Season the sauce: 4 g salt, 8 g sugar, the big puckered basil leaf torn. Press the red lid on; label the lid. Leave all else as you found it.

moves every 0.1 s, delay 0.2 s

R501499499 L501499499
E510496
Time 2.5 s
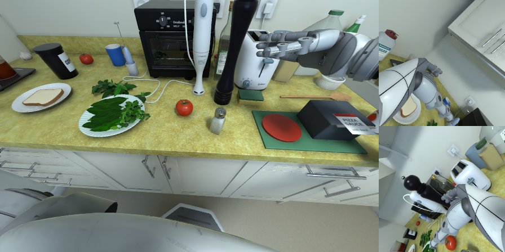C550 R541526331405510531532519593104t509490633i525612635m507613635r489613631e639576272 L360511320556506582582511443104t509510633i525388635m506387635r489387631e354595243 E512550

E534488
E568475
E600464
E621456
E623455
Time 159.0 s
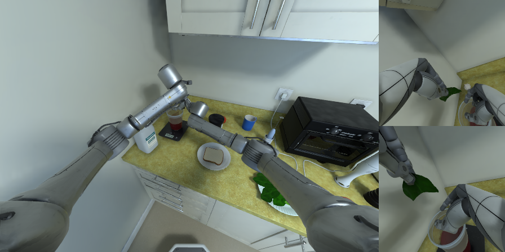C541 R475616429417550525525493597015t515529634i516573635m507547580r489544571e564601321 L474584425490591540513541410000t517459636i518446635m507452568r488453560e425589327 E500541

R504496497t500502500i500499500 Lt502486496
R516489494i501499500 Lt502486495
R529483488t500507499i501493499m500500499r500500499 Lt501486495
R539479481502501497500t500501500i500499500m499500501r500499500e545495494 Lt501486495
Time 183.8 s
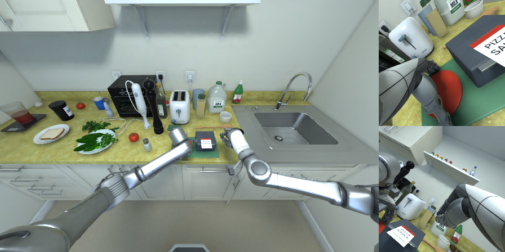C541 R540616364475557578483418555000t517540634i520552635m507548573r489545565e635596275 L490662385502600500499500400104t507527626i525374625m506371624r489370620e424627300 E500541

Rt501503498 Lt499496502i500499500
Ri500502500 Lt499497501
Ri500502500 Lt499497501
Ri500502500 Lt499497501m500501500
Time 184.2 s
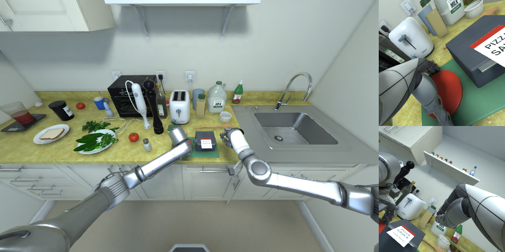C541 R540616364475557578483418554000t517539633i520552635m507548573r489545565e635596275 L490662385502600499499500400104t507526626i525375626m506372625r489370620e424627300 E500541

Lt499498501
Lt499499500i500499499m500500501
Lt499499500
Lt499499500
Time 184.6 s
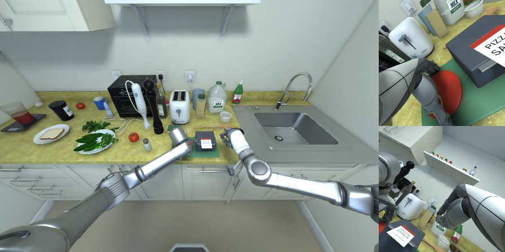C541 R540616364475557578483418555000t517539633i520552635m507548573r489545565e635596275 L490662385502600500499500400104t507526626i525374625m506372624r489370620e424627300 E500541

Lm500499500
Lt499500500i500499500
Lm500499499
Lt500501500i500499500
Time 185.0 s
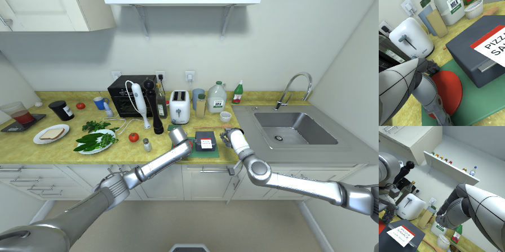C541 R540616364475557578483418555000t517539633i520552635m507548573r489545565e635596275 L490662385502600500499500400104t507526626i525373625m506372625r489370620e424627300 E500541

hold
hold
Lt499498501i499501501m500501501
Lt499496502i499502501
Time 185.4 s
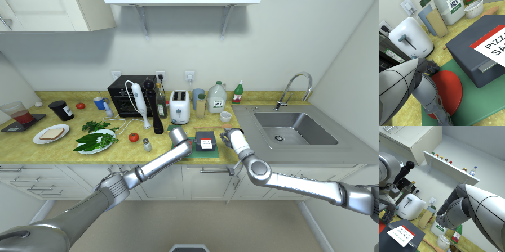C541 R540616364475557578483418555000t517539633i520552635m507548573r489545565e635596275 L489662385502600500499500400104t507526626i525372624m506371624r489370620e424627300 E500541

Lt499495502i500503501
Lt499496501i500501500
R498501499i500503500 Lt499498500m500501500
R493509497503503501500t500500499i500507501m500499502r500500502 Lt499498500i500498499
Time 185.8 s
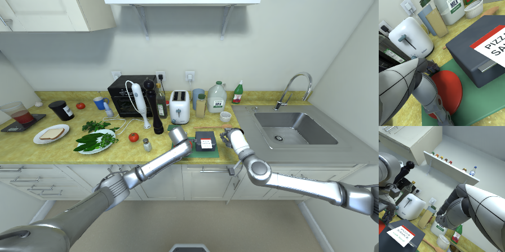C541 R540616364475557578483418555000t517539633i520552635m507548573r489545565e635596275 L490662385502600499499499400104t507525627i525375626m506371625r489370620e424627300 E500541

R487519493507506501500t499494500i499515502m500499504r500499504 Lt499499500
R481530490511510501500t498489501i498522503m500500506r500499506e468549498 Li500498499
R476537489514512502500i497517500m500500505e459555497 Lt499500500m500499500
R474540488516513503500t499495501i498508499e451555496
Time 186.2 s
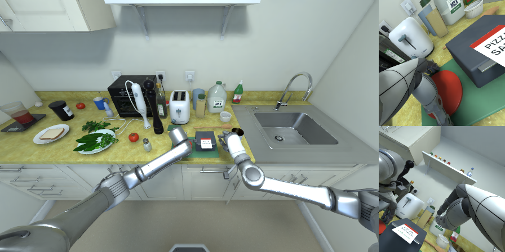C541 R536623362481550585488413548005t516534633i519565637m507547577r489544569e628608274 L489662385502600500499500400104t507526626i525373625m506371624r489370620e423627300 E500541

R474541488515513502500t500499500e448550495
R476537495513512502500t500501500 Li500499500
R479532503511510501500i499500500
R487520510507506501500t500501500 Lt500501500
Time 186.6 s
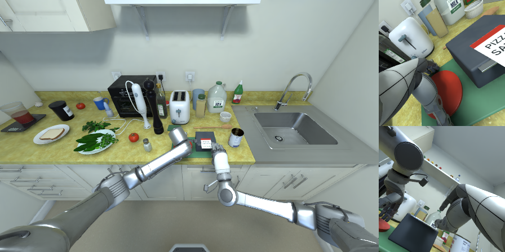C541 R527639359496530595498405530014t515529634i517572636m507547580r489543571e608629272 L490663385502600500499500400104t507527625i525372624m506370624r489370620e424627300 E500541

R495508515t500501500
R500501517
R500500515t500501500 Lt500499500
R500500510 Lt500498500i500501500m500501500
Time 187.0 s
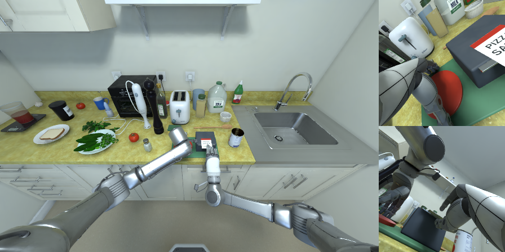C541 R524645365501524597501403524013t515530634i516572636m507547580r489543571e599633275 L490663385502600500499500400104t507527626i525371624m506371624r489370620e424627300 E500541

Lt500498501
hold
Lt500499500
hold
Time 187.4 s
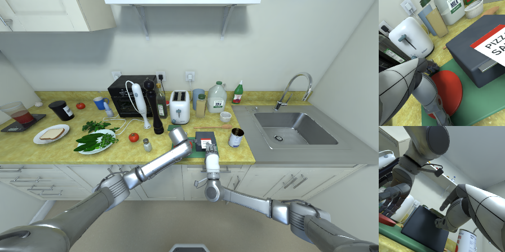C541 R524645367501524597501403524012t515531634i516572636m507547580r489543571e598632276 L490663385502600500499500400104t507526626i525372624m506371624r489370620e424627300 E500541

Lt500498501i500501501
Lt500499500
Li500499500
Lt499500500i500499499
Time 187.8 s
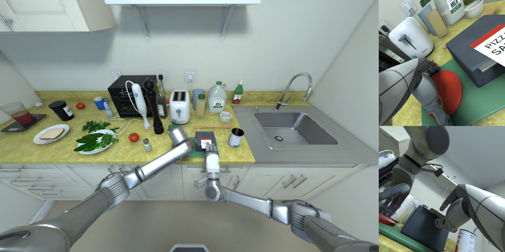C541 R524645367501524597501403524012t515531634i516572636m507547580r489543571e598632276 L490663385502600500499500400104t507526626i525373625m506371624r489370620e424627300 E500541

hold
hold
Lt500501500
Lm500499500
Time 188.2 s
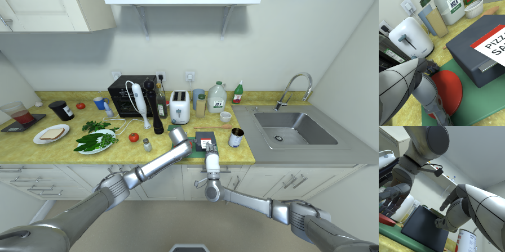C541 R524645367501524597501403524012t515531634i516572636m507547580r489543571e598632276 L490663385502600500499500400104t507526626i525372624m506371624r489370620e424627300 E500541

hold
Lt500497501i500502501m500500501
Lt499494502i500503501m500502500
Lt499494502
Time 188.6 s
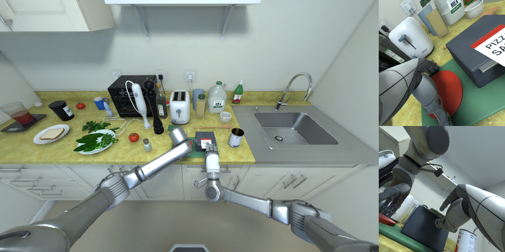C541 R524645367501524597501403524012t515531634i516572636m507547580r489543571e598632276 L490663385502600500499500400104t507526626i525372624m506371624r489370620e424627300 E500541

Lt499496502i500501501
Lt499498501i500499500m500500501
Lt499499500
Lt499499500i500499499m500499500
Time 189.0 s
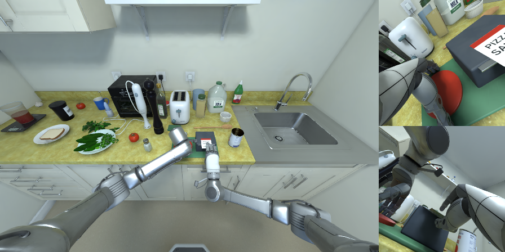C541 R524645367501524597501403524012t515531634i516572636m507547580r489543571e598632276 L490663385502600499499499400104t507525627i525374625m506372624r489370620e424627300 E500541

R499499499 Lt499500500
Li500498500
Li500498500m500499500
Li500499500
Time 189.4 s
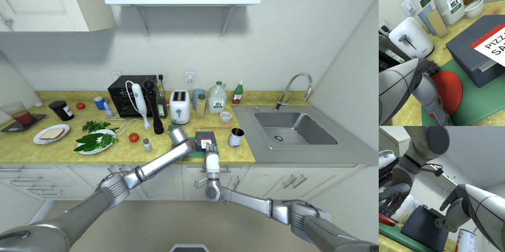C541 R524645367501524597501403524012t515531634i516572636m507547580r489543571e598632276 L490663385502600500499500400104t507526626i525373624m506372624r489370620e424627300 E500541

hold
Rt500501500 Lt500501500
Lt500501499m500499500
hold
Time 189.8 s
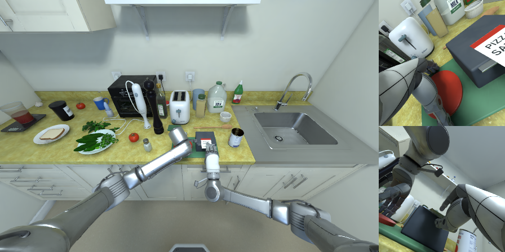C541 R524645367501524597501403524012t515531634i516572636m507547580r489543571e598633276 L490663385502600500499500400104t507525627i525372625m506372625r489370620e424627300 E500541

Lt499500500i500501500
Lt500499500
hold
hold
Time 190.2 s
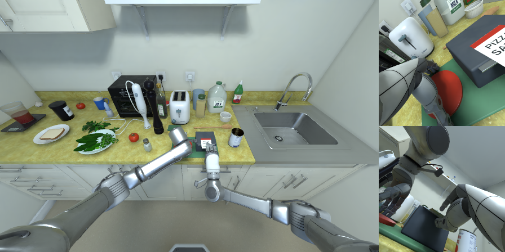C541 R524645367501524597501403524011t515532634i516572636m507547580r489543571e598633276 L490663385502600500499500400104t507525627i525373625m506371625r489370620e424627300 E500541

hold
Li500499500
Lt500501500
hold
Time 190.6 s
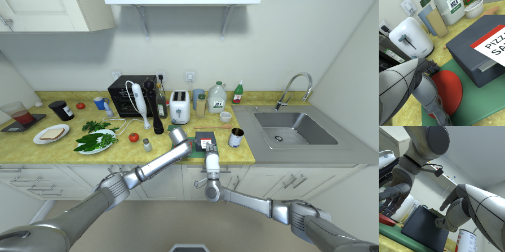C541 R524645367501524597501403524011t515532634i516572636m507547580r489543571e598632276 L490663385502600500499500400104t507526626i525372625m506371624r489370620e424627300 E500541

hold
hold
hold
hold
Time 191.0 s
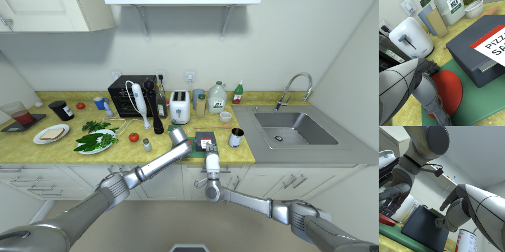C541 R524645367501524597501403524011t515532634i516572636m507547580r489543571e598632276 L490663385502600500499500400104t507527626i525372625m506371624r489370620e424627300 E500541

hold
hold
hold
Ri500499500
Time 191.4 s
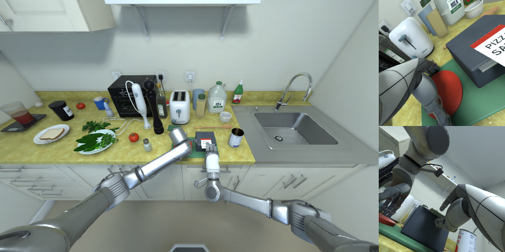C541 R524645367501524597501403524011t515532634i516572636m507547580r489543571e598632276 L490663385502600500499500400104t507527626i525372625m506371624r489370620e424627300 E500541

Rt500503500i500495500
hold
Rt500504500i500495500
Rt501503500i501495500
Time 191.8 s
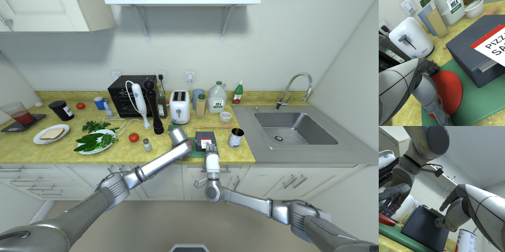C541 R524645367501524597501403524008t516534634i516569636m507547580r489543571e598632276 L490663385502600500499500400104t507527626i525372625m506371624r489370620e424627300 E500541

Rt501503500i501495500
Rt501503500i501495500
Rt500503501i500495500
Rt500503501i500495500
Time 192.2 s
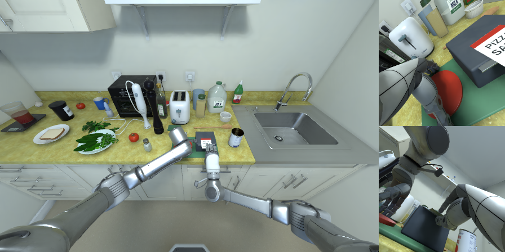C541 R524645367501524597501403524001t516538634i518563636m507547580r489543571e598632276 L490663385502600500499500400104t507527626i525372625m506371624r489370620e424627300 E500541

Rt501504500i501495499
Rt501506499i501496499
Rt501503499i501496499
Rt502512496i502487495m500500498r500500498
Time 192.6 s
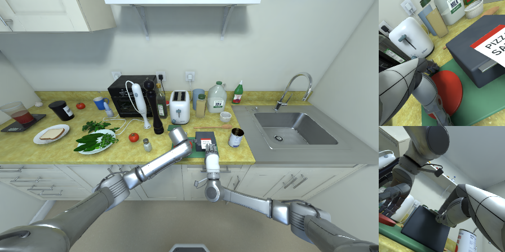C541 R524645367501524597501403524000t517542635i518558636m507547580r489543571e598632276 L490663385502600500499500400104t507527626i525372625m506371624r489370620e424627300 E500541

Rt504520491i504476489m500500496r500500497
Rt505526488i505471485r500500497
Rt502525489m500500497r500500497
Rt502524489i505471486m500500497r500500497
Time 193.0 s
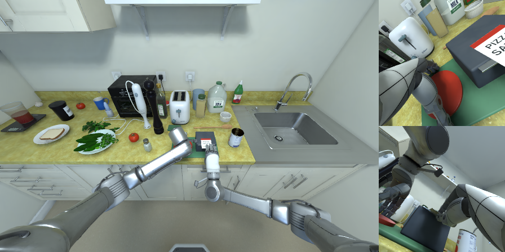C541 R524644367501524597501403524000t518545633i518556635m507547577r489544568e598632276 L490663385502600500499500400104t507527626i525372625m506371624r489370620e424627300 E500541

Rt502524489m500500497r500500497
Rt502524489m500500497r500501497
Rt502524489m500500497r500501497
Rt502524489m500500497r500501497
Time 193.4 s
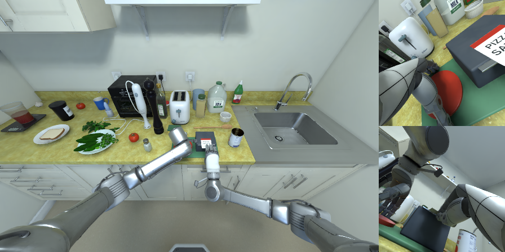C541 R524644367501524597501403524000t518545633i518556636m507547573r489544565e598632277 L490663385502600500499500400104t507526626i525372625m506371624r489370620e424627300 E500541

Rt502524489m500500497r500501497
Rt502524489m500501497
Rt502524489r500501499
Rt502524489m500501498r500501499
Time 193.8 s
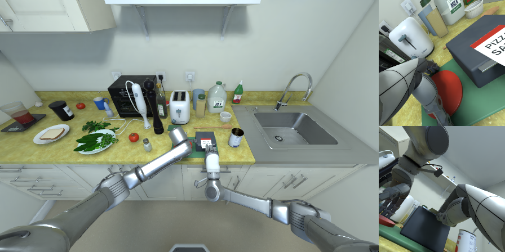C541 R524644367501524597501403524000t518545633i518556636m507547570r489545561e598632277 L490663385502600500499500400104t507526626i525372625m506371624r489370620e424627300 E500541

Rt502524489
Rt502524489i505471485
Rt502524489
Rt502524489
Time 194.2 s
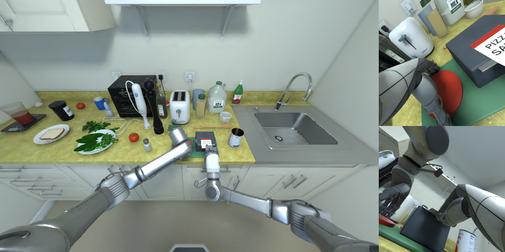C541 R524644367501524597501403524000t518545633i518556636m507548568r489546560e598632277 L490663385502600500499500400104t507526626i525372625m506371624r489370620e424627300 E500541

Rt502524489
R499500499t502524489
R499498499498500499500t502524489
R499495499496500499500t502524489
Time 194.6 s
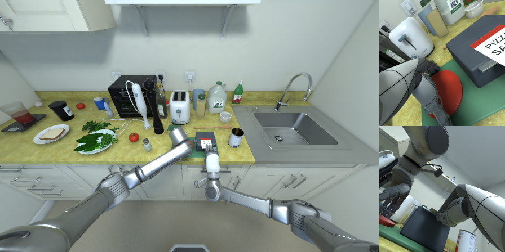C541 R524644367501524597501403524000t518545633i518556636m507548568r489546560e598632277 L490663385502600500499500400104t507526626i525372625m506371624r489370620e424627300 E500541

R499493500495500500500t502524489
R500491501494500500500t502524489
R499489501494500500500t502524489
R499489502493500500500t502524489
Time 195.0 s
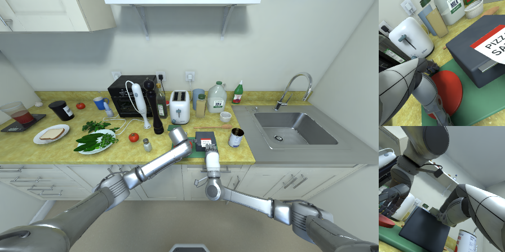C541 R524642368501530595500405530000t518545633i518555636m507548568r489546560e600632276 L490663385502600500499500400104t507527626i525372625m506371624r489370620e424627300 E500541

R500489503492500500500t501524489
R500487503491500500500t501524489
R500486504491500500500t501524489e504495505
R499486504491500500500t501524489e503495507
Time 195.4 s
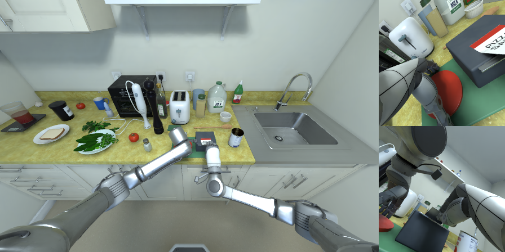C541 R524638369501541591500409541000t518545633i518555636m507548568r489546560e602631276 L490663385502600500499500400104t507527626i525372625m506371624r489370620e424627300 E500541

R499486504492500500500t501524489
R499486503494500500500t501524489
R501485502495500500500t501524489
R503484501496500500500t501524489
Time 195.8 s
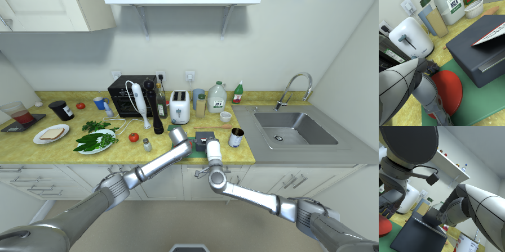C541 R524633371501552586500414552000t518545633i518555636m507548568r489546560e603629278 L490663385502600500499500400104t507526626i525372625m506371624r489370620e424627300 E500541

R507482499497498500500t501524489
R510481498498495500500t501524489
R515480496498492500500t501524489e530478500
R519480493499489500500t501524489e538471497
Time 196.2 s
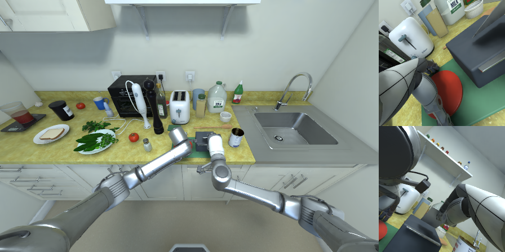C541 R527627371498556583499417556000t518545633i518555636m507548568r489546560e607626278 L490663385502600500499500400104t507526626i525372625m506371624r489370620e424627300 E500541

R522481489499487500500t501524489
R523482487500486500500t501524489
R523485485500486500500t501523489
R521489486500488500500t501523489
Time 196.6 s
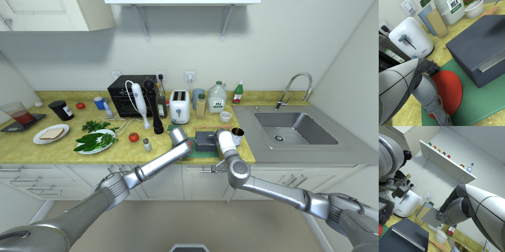C541 R534619367484557580489418556000t518545633i518555636m507548568r489546560e624613274 L490662385502600500499500400104t507527626i525372625m506371624r489370620e424627300 E500541

R512494491500493500500t501523489
Rt501524489
R498499499t501524489 Lt500501499i500499499
Rt501524489
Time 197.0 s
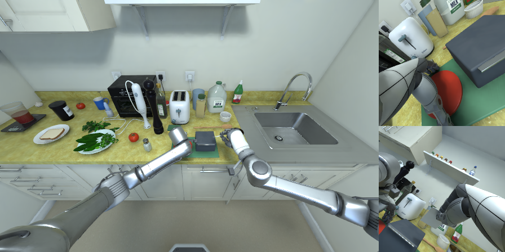C541 R540616364475557578483418555000t518545633i518555635m507548568r489546560e633605269 L489662385502600500499500400104t507526626i525372625m506371624r489370620e423627300 E500541

Rt501524489
Rt501523490
Rt501523490
Rt501523490
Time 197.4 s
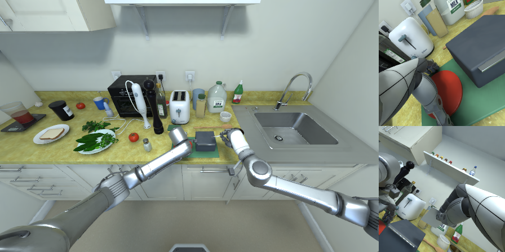C541 R540616364475557578483418555000t518545633i518555635m507548568r489546560e633605268 L490663385502600500499500400104t507526626i525371624m506370624r489370620e424627300 E500541

Rt501524489 Lt501490503i500512508m500511507r500516511
Rt501524489 Lt501486504i500514508m500512507
Rt501524489 L499500499t501486504i500513507
Rt501524490 L499501499t500490503
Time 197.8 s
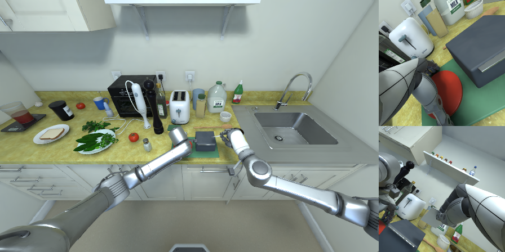C541 R540616364475557578483418555000t518545633i518555635m507548568r489546560e633605268 L490662386502600501499501400104t508520627i525379630m506372628r489380628e424627300 E500541

Rt501524490 Lt500493503m500508503
Rt501524490 L499502498t499493502
Rt501523489 Lt499493502r500504501
Rt501523489 L499502498t499494502r500503501
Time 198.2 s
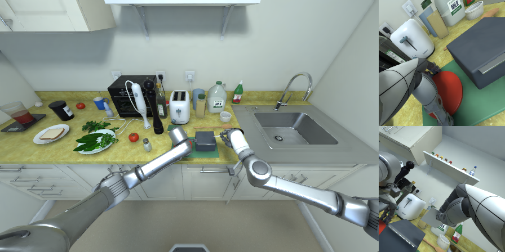C541 R540616364475557578483418555000t518545634i518555635m507548568r489546560e633605268 L490661386502600501499501400104t508517629i525383631m506376630r489383630e423627300 E500541

Rt501523489 Lt499494501
Rt501523490 Lt499494501i499504502
Rt501523490i505472485 Lt499494501r500504501
Rt501523490 Lt499495501
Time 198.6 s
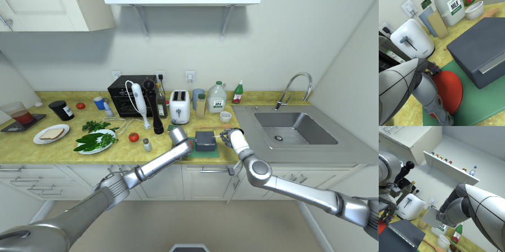C541 R540616364475557578483418555000t518545633i518555635m507548568r489546560e633605268 L490661386502600501499501400104t508516629i525382631m506376630r489383630e423627300 E500541

Rt501524490 Lt499495501
Rt501524489 Lt499495501
Rt501524489 Lt499495501
Rt501524489 Lt499495501
